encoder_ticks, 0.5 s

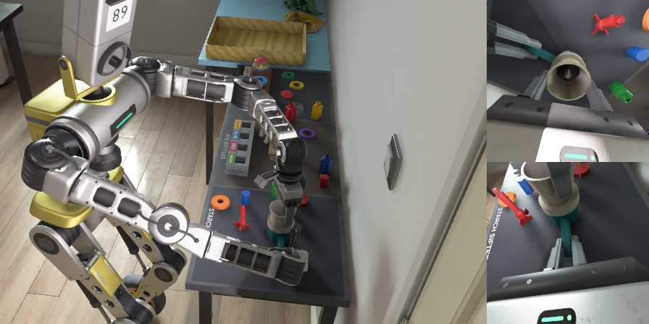R joints 67 -4 -43 12 -89 87 -104, 550 10 28, -25 75 -61, 95 31 -1, 15. L joints 82 21 -85 73 -97 90 -95, 526 96 96, 0 0 -100, -54 84 0, 71. Torso joints 369. Base. Camera 706 -866 1022, -24 75 -62, 94 34 5
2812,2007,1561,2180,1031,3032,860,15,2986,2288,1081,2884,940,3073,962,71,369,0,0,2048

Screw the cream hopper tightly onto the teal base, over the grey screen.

2816,2003,1561,2168,1030,3031,853,0,2996,2282,1066,2875,951,3066,504,68,368,0,0,2048
